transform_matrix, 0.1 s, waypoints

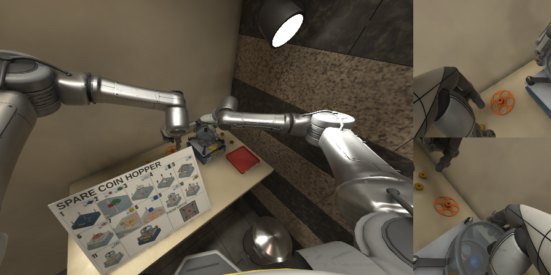R 685 -101 128, 0 0 -100, 70 72 0, 104, tips 8 -16 129, 25 118 131, 7 111 135, -12 111 132. L 610 58 163, -1 0 -100, -87 -48 1, 24, tips 14 -23 134, 17 -79 136, 6 -47 80, -11 -43 71. Base. Head -10 44. Camera 138 -15 647, 71 -12 -70, -17 -99 0
right matrix: -0.718 0.696 -0.001 0.685 0.696 0.718 -0.001 -0.101 0.000 -0.001 -1.000 0.128; gripper: 0.104; thumb: 0.008 -0.016 0.129; index: 0.025 0.118 0.131; middle: 0.007 0.111 0.135; ring: -0.012 0.111 0.132
left matrix: 0.484 -0.875 -0.008 0.610 -0.875 -0.484 0.000 0.058 -0.004 0.007 -1.000 0.163; gripper: 0.024; thumb: 0.014 -0.023 0.134; index: 0.017 -0.079 0.136; middle: 0.006 -0.047 0.080; ring: -0.011 -0.043 0.071
base: 0.000 0.000 0.000
head: -0.168 0.768

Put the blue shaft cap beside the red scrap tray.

right matrix: -0.718 0.696 -0.001 0.685 0.696 0.718 0.000 -0.101 0.001 -0.001 -1.000 0.127; gripper: 0.096; thumb: 0.006 0.001 0.133; index: 0.024 0.106 0.134; middle: 0.007 0.102 0.136; ring: -0.011 0.112 0.132
left matrix: 0.484 -0.875 -0.008 0.610 -0.875 -0.484 0.001 0.059 -0.005 0.006 -1.000 0.163; gripper: 0.025; index: 0.017 -0.079 0.135; middle: 0.007 -0.047 0.080; ring: -0.010 -0.044 0.071
head: -0.169 0.770
